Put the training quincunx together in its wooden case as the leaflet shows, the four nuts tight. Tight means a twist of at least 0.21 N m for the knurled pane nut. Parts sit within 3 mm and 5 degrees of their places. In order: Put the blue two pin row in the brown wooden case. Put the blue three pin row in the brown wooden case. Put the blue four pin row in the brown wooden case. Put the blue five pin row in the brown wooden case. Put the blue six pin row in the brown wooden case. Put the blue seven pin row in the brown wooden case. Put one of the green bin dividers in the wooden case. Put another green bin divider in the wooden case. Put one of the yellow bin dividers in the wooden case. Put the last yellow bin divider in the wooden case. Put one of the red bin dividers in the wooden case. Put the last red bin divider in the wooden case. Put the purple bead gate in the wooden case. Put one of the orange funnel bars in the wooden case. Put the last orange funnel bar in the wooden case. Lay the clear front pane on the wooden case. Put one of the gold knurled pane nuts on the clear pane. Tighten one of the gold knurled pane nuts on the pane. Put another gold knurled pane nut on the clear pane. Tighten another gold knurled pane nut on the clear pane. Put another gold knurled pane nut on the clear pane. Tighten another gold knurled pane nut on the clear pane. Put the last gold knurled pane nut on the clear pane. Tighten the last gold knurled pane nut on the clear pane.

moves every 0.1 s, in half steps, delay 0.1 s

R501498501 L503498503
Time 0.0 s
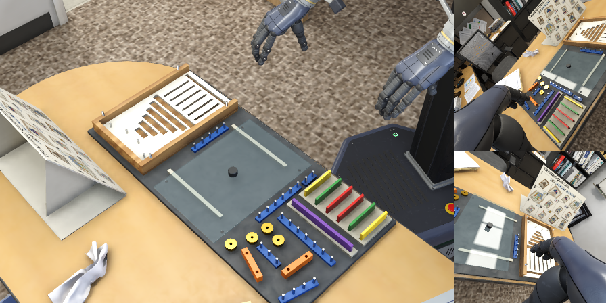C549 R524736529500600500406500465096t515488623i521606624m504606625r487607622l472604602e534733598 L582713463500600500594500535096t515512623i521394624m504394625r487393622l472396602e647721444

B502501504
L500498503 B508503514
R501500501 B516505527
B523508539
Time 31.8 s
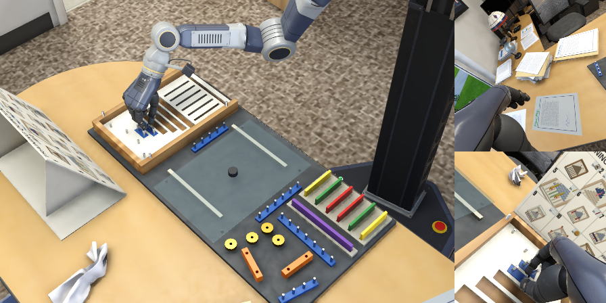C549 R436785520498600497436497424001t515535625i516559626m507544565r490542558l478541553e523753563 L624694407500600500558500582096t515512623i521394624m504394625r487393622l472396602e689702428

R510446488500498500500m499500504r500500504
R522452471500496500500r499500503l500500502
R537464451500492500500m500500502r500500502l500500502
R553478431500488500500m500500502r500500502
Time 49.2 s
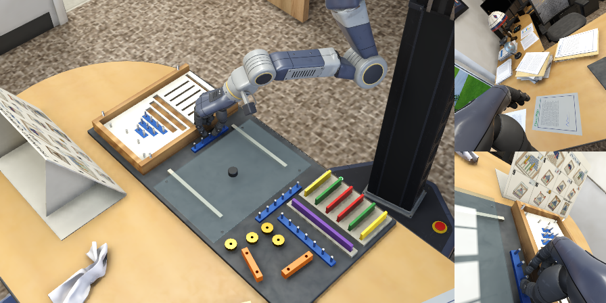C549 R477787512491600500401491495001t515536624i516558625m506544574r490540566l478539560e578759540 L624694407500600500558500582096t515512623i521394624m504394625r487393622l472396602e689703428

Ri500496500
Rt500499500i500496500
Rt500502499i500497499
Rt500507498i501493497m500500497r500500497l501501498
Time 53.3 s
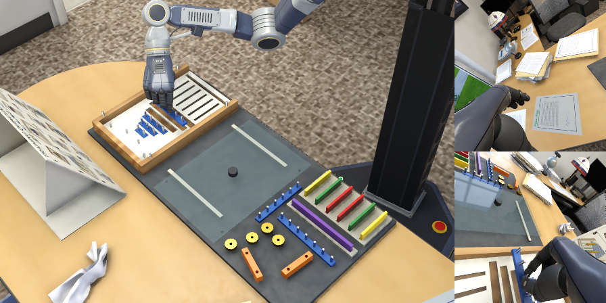C549 R452774524500600491504491400000t515539624i516555625m507545564r490542557l479541552e518748568 L624694407500600500558500582096t515512623i521394624m504394625r487393622l472396602e689702428

hold
hold
R503498500
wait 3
R497498503499500501500
R494500506496498504500
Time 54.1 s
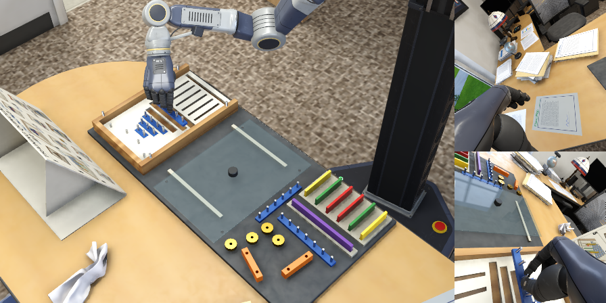C549 R452774524500600491504491400000t515539624i516555625m507545564r490542557l479541552e518749568 L624694407500600500558500582096t515512623i521394624m504394625r487393622l472396602e689702428

R493502510491498511500
R488504514488498517500
R483504517485498522500
R483506517484498524500
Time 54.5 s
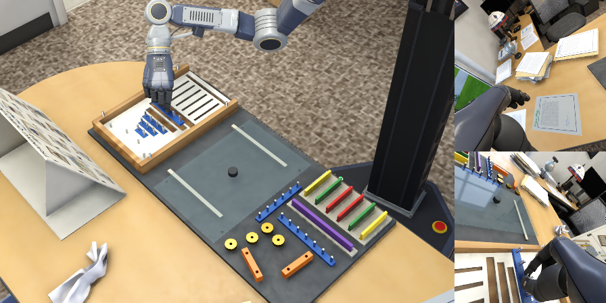C549 R449775525493599486506486401000t515539624i516555625m507545564r490542557l479541552e519749568 L624694407500600500558500582096t515512623i521394624m504394625r487393622l472396602e689702428

R487508515484498521500
R490510512487498518500
R490518510491498511500
R493528507496498504500
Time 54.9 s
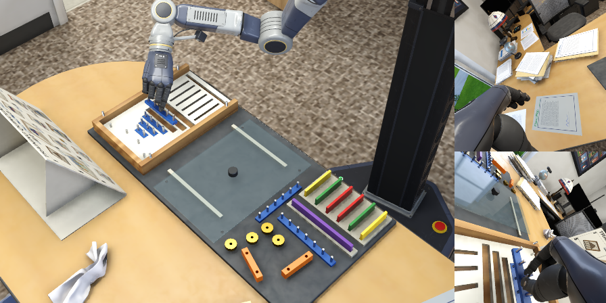C549 R445777528477594474511476404000t515538624i516555625m507545564r490542557l479541552e524752568 L624694407500600500558500582096t515512623i521394624m504394625r487393622l472396602e689702428

R496526504499500501500
R499520501
R501514501
R503508500
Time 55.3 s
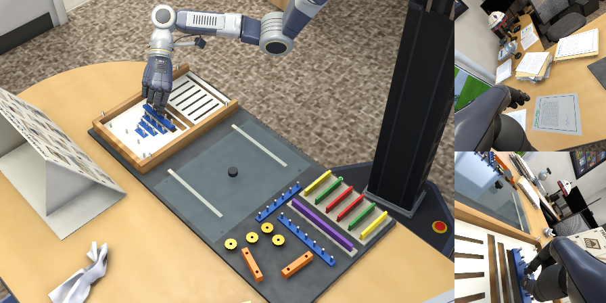C549 R444782529476593472512474404000t515538624i516555625m507545564r490542557l479541552e524752567 L624694407500600500558500582096t515512623i521394624m504394625r487393622l472396602e689702428

R503504500
R503504500
hold
R504502502499500499500
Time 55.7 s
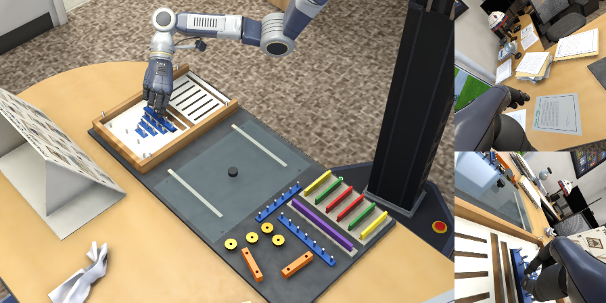C549 R444784528476593472512474404000t515539624i516555625m507545564r490542557l479541552e524753567 L624694407500600500558500582096t515512623i521394624m504394625r487393622l472396602e689702428

R506502503497500497500
R507500504499500496500
R503498503506500492500
R500498500510500488500
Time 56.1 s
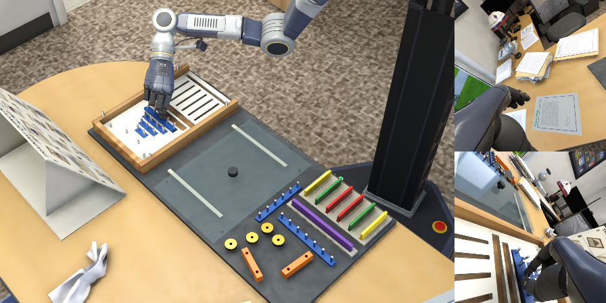C549 R445784529478593471511473404000t515538624i516555625m507545564r490542557l479541552e524753567 L624694407500600500558500582096t515512623i521394624m504394625r487393622l472396602e689702428

R499498499513500485500
R496498496516500482500
R494498494519500479500
R496498496519500479500
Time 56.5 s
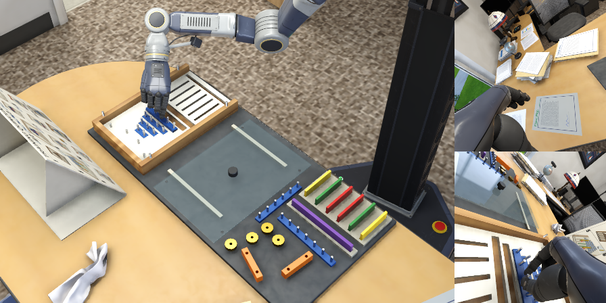C549 R445784529489598481509482402000t515538624i516555625m507545564r490542557l479541552e519750567 L624694407500600500558500582096t515512623i521394624m504394625r487393622l472396602e689703428

R496500496519500482500
R496502496514500486500
R497502497507500493500
R499504501
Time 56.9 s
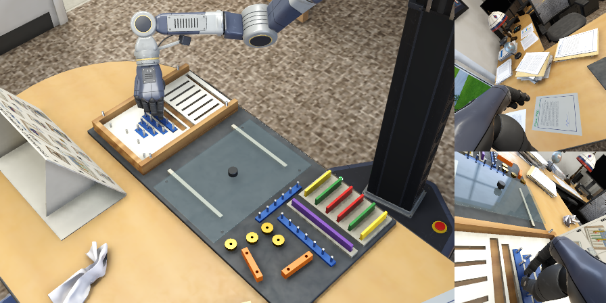C549 R444785528503600494507494400000t515538624i516555625m507545564r490542557l479541552e511745567 L624694407500600500558500582096t515512623i521394624m504394625r487393622l472396602e689703428

R499504501499500501500
R500502500497500503500
R501502501
hold
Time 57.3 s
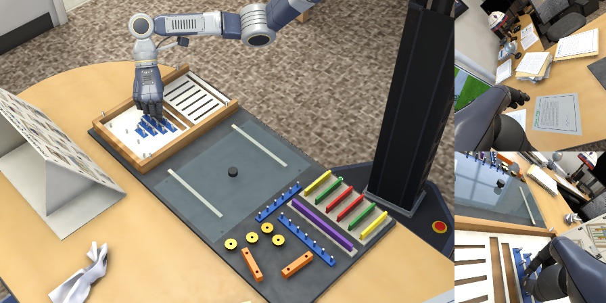C549 R444786528503600495507495400000t515539624i516555625m507545564r490542557l479541552e511744567 L624694407500600500558500582096t515512623i521394624m504394625r487393622l472396602e689702428

hold
Rt500505499i501495499r500501500
R501498501t500502500i500498500r500501500
Rt500499500i500501500r500499500
R500498500t500498500i500502500r500499500
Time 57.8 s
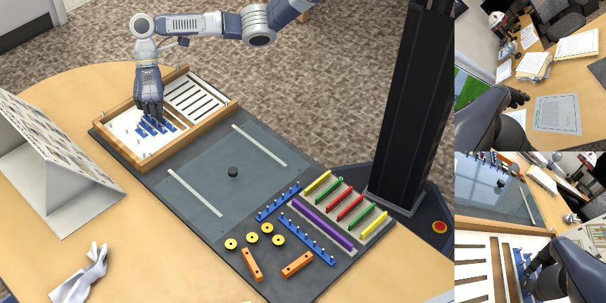C549 R444786528502600494507494400000t515538625i516556626m507545564r490542557l479541552e511744567 L624694407500600500558500582096t515512623i521394624m504394625r487393622l472396602e689703428

R500496500t500498499i500502499
R501494501
R501486501t500499500
R501476501t500498500i499502500m500500502r500500502l500499501e496492510
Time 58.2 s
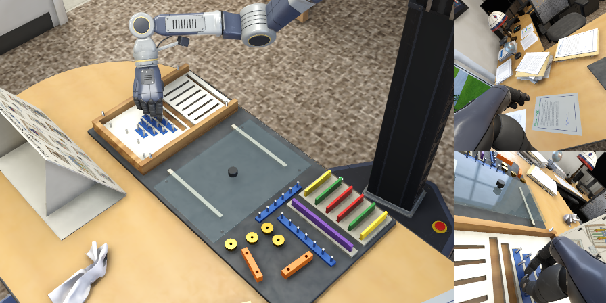C549 R444785528502600494507494400000t515536624i516557625m507545564r490541557l479541552e511744567 L624694407500600500558500582096t515512623i521394624m504394625r487393622l472396602e689703428

R504460499
R512448492500498500500t500498500i500502500m500498505r500499505l500498505
R525452477500496500500m500499504
R541464461500492500500
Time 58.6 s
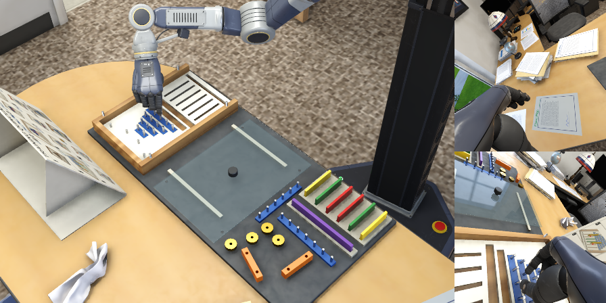C549 R445777527502600494508494400003t515534624i516559625m507544567r491541560l478540554e511743568 L624694407500600500558500582096t515512623i521394624m504394625r487393622l472396602e689702428

R559478443499488499500m500500502r500500502l500500503
R574488430499486499500m500500502r500500502
R583494421497484500500m500500502
R587498417497482500500m499500502r500500502e532526478
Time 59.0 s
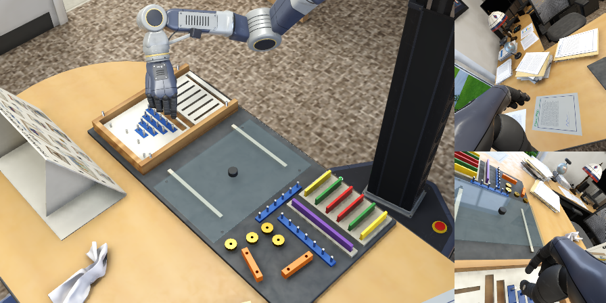C549 R457772515503600494516494401003t515534624i516560625m507543571r491540564l478539558e515748565 L624694407500600500558500582096t515512623i521394624m504394625r487393622l472396602e689702428

R587500417500480500500m499500502
R588500416500478500500m500500502
R588498416497476500500m500500502
R587498417497476500500
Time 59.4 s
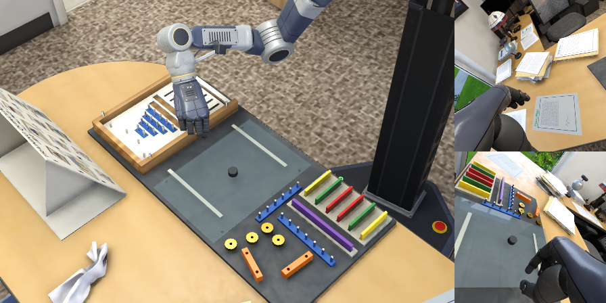C549 R476772496503600495530494405003t515533624i516560625m506543573r491540565l478539559e522753559 L624694407500600500558500582096t515512623i521394624m504394625r487393622l472396602e689702428

R587500417497478500500
R587500417499478499500e498502474
R587500417499476499500e489498474
R584500420497478500500e487496469
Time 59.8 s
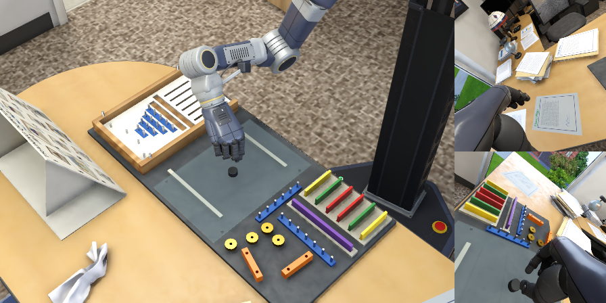C549 R493772479504600494545493411003t515533624i516560625m506543574r491540566l478539559e523755553 L624694407500600500558500582096t515512623i521394624m504394625r487393622l472396602e689702428

R574504430497480500500
R562508441497482500500
R546514456497484500500
R530520471497486500500
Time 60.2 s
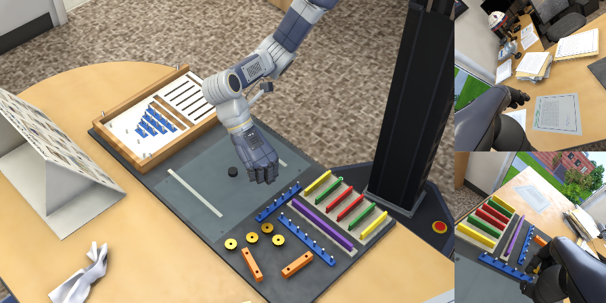C549 R513773460505600494561492421003t515533624i516560625m506543574r491540566l478539559e520754546 L624694407500600500558500582096t515512623i521394624m504394625r487393622l472396602e689702428

R516520485497490500500
R509516495499494499500
R503510500499496499500
R501506501
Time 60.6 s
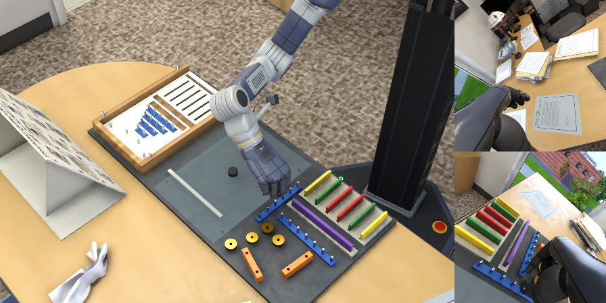C549 R517777456506600494567492426003t515533624i516560625m506543574r491540566l478539559e520754543 L624694407500600500558500582096t515512623i521394624m504394625r487393622l472396602e689702428

hold
hold
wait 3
R498498504
hold
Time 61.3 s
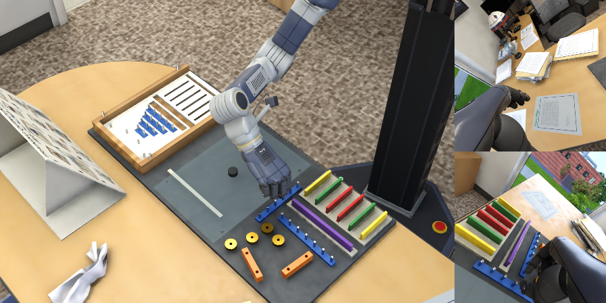C549 R517778456506600494568491427003t515533624i516560625m506543574r491540566l478539559e520754543 L624694407500600500558500582096t515512623i521394624m504394625r487393622l472396602e689702428

hold
hold
R499508501
R499516501
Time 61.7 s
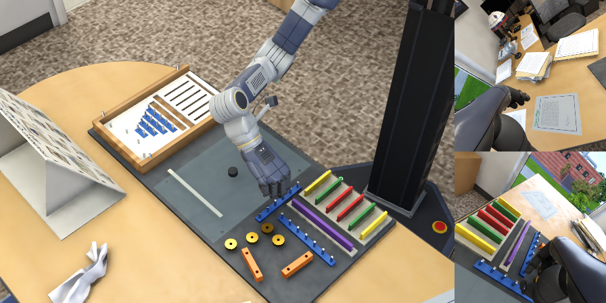C549 R517778456506600493568491427003t515533624i516560625m506543574r491540566l478539559e520754543 L624694407500600500558500582096t515512623i521394624m504394625r487393622l472396602e689702428

R500526503
R500530503
R499530501
R499526501t500503501i500498501
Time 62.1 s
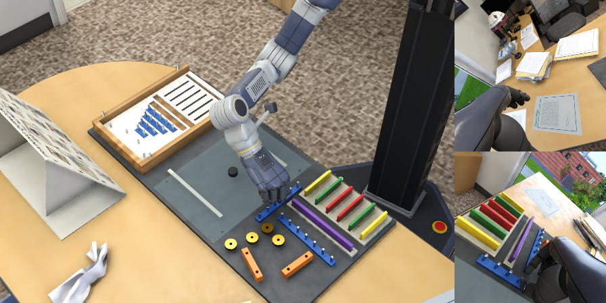C549 R517784456506600494568491427003t515533624i516560625m506543574r491540566l478539559e522755544 L624694407500600500558500582096t515512623i521394624m504394625r487393622l472396602e689702428

R501518501t500504501
R501512501t500505500i500496500
R500506503t500506500i500494500
Rt500506500i500494500
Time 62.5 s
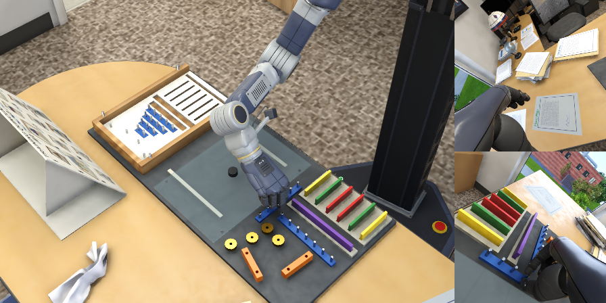C549 R517788456506600494568491427000t515537625i516557626m506543574r491540566l478539559e524756544 L624694407500600500558500582096t515512623i521394624m504394625r487393622l472396602e689702428

Rt500502499i500497499
Rt501506497i501495497m500500499
Rt501509496i501493496m500500497r500500497l501500497
Ri501493497
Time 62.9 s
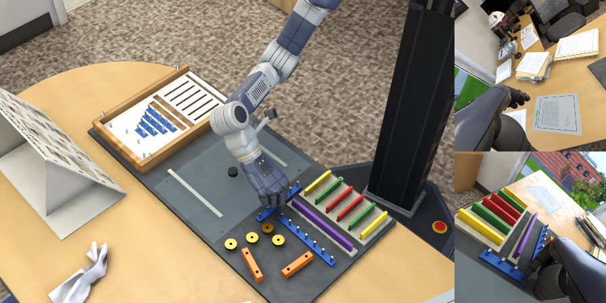C549 R517788456506600494568491427000t515538625i516555625m506543574r491540565l478539559e524756544 L624694407500600500558500582096t515512623i521394624m504394625r487393622l472396602e689702428

Ri501492498m500500497
R501488501m500500497r499500497l500500498
R501476501m500500497l500500498
R499460501
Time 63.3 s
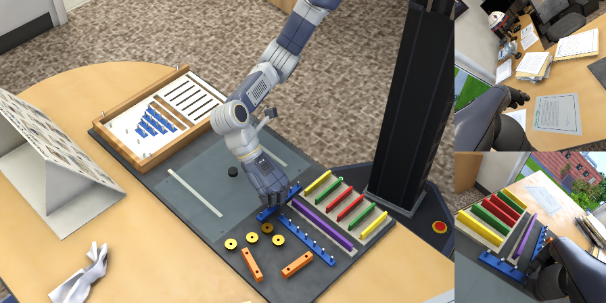C549 R517787456506600494568491427000t515539624i516556626m506544570r490540562l479539556e524756544 L624694407500600500558500582096t515512623i521394624m504394625r487393622l472396602e689702428

R497446503m500500497r500501498l501501498e475488497
R496442507500502500500e473486498
R491444514
R482454528500508500500m500501498r500501498l500501499
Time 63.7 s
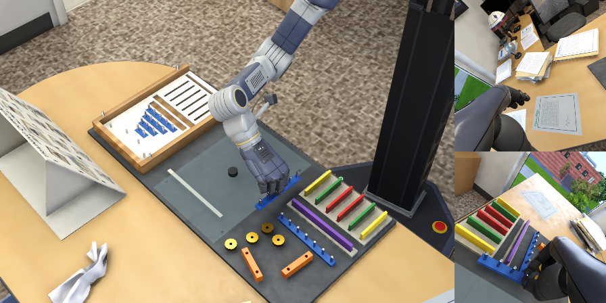C549 R516775457506600493567491426000t515539624i516555626m506544567r490541559l479540553e519754543 L624694407500600500558500582096t515512623i521394624m504394625r487393622l472396602e689702428

R474466539500514500500
R463478551500522500500
R453486564500528500500
R446494574501532499500
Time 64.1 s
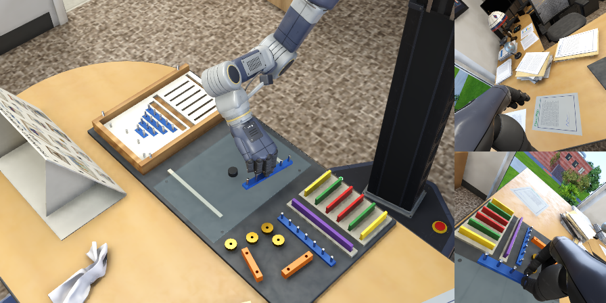C549 R509768466505600492556491418000t515539624i516555626m506545565r490541558l479541552e521754547 L624694407500600500558500582096t515512623i521394624m504394625r487393622l472396602e689702428

R441498581501536499500
R441498581500540500500
R441498581501544501500
R440500582501548501500e539510515
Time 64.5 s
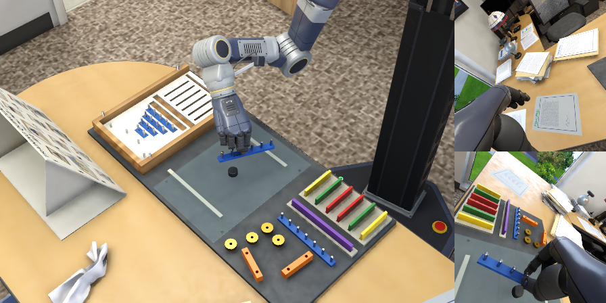C549 R496768483503600491530491405000t515539624i516555626m506545565r490541558l479541552e531758554 L624694407500600500558500582096t515512623i521394624m504394625r487393622l472396602e689702428

R440500582500550500500
R441500581501550499500
R441500581503550500500
R441500581501550501500
